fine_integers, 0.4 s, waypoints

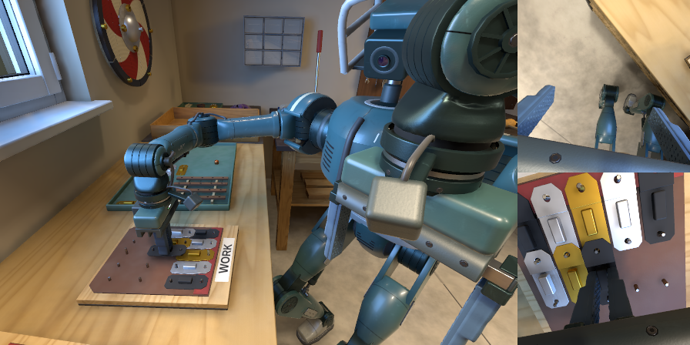R 528 -154 48, -1 1 -100, 59 81 0, 11. L 415 243 250, 0 0 -100, 0 -100 0, 110. Base. Camera 613 307 455, -52 -72 -46, -82 58 2
52850,-15414,4754,-9768,-29729,-54,1071,41474,24296,25027,31405,12,7,11000,0,0,0

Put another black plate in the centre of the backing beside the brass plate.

52876,-15482,3591,-9775,-29733,-62,0,41474,24291,25031,31405,16,8,11000,-12,-13,-1
